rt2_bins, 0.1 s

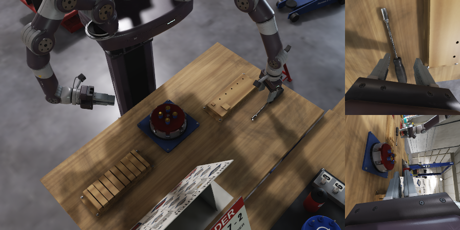R 232 -280 1038, 57 80 -20, 12 16 98, 12. L 509 329 917, -1 0 -100, -99 17 1, 58. Base. Camera 1092 -546 2173, -48 31 -82, 57 82 -2

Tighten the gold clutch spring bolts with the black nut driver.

0 128 128 128 128 128 128 222 129 141 126 128 128 148 98 128 128 128
